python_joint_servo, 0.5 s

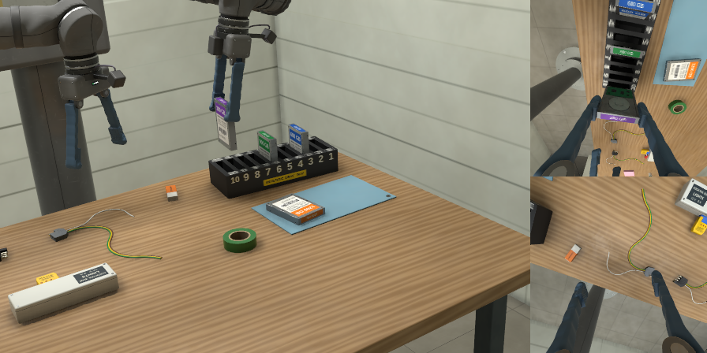R joints 88 17 -94 96 121 -104 76, 492 0 151, 0 0 -100, 59 -81 0, 124. L joints 65 57 -60 107 127 -116 173, 498 277 181, -1 -20 -98, 100 -4 0, 69. Camera 1827 -274 629, -83 40 -39, 46 89 -7
right.servo_j([1.545, 0.301, -1.636, 1.681, 2.107, -1.815, 1.326])
right.gripper.move(0.124)
left.servo_j([1.140, 1.000, -1.039, 1.860, 2.223, -2.026, 3.014])
left.gripper.move(0.069)

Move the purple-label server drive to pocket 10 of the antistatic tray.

right.servo_j([1.544, 0.302, -1.636, 1.683, 2.105, -1.814, 1.326])
left.servo_j([1.062, 0.980, -1.044, 1.861, 2.115, -1.939, 2.967])
left.gripper.move(0.054)
